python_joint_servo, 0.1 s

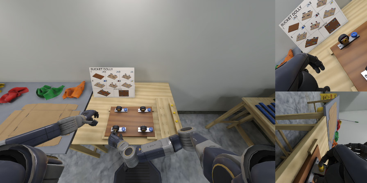R joints 10 31 -115 90 -29 -55 21, 303 147 63, 72 0 -69, 0 100 0, 15, tips 15 25 124, 16 65 125, 7 44 74, -10 41 66, -21 39 59. L joints 87 81 -130 118 19 -39 70, 380 302 138, 0 0 -100, -100 0 0, 42, tips 15 -18 124, 24 -75 125, 6 -76 125, -10 -40 66, -21 -40 59. Torso joints 699. Base. Head 0 49. Camera 107 2 758, 66 0 -75, 0 -100 0
right.servo_j([0.175, 0.533, -2.008, 1.569, -0.512, -0.955, 0.371])
right.gripper.move(0.015)
right.move_thumb(0.015, 0.025, 0.124)
right.move_index(0.016, 0.065, 0.125)
right.move_middle(0.007, 0.044, 0.074)
right.move_ring(-0.010, 0.041, 0.066)
right.move_little(-0.021, 0.039, 0.059)
left.servo_j([1.517, 1.408, -2.277, 2.054, 0.330, -0.675, 1.226])
left.gripper.move(0.042)
left.move_thumb(0.015, -0.018, 0.124)
left.move_index(0.024, -0.075, 0.125)
left.move_middle(0.006, -0.076, 0.125)
left.move_ring(-0.010, -0.040, 0.066)
left.move_little(-0.021, -0.040, 0.059)
torso.move(0.699)
base.move(0.000, 0.000, 0.000)
head.move(0.002, 0.850)

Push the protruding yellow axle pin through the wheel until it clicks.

right.servo_j([0.182, 0.550, -1.988, 1.551, -0.503, -0.939, 0.368])
right.gripper.move(0.017)
right.move_index(0.014, 0.070, 0.126)
right.move_little(-0.021, 0.040, 0.059)
left.servo_j([1.514, 1.408, -2.277, 2.051, 0.332, -0.675, 1.226])
head.move(0.000, 0.849)
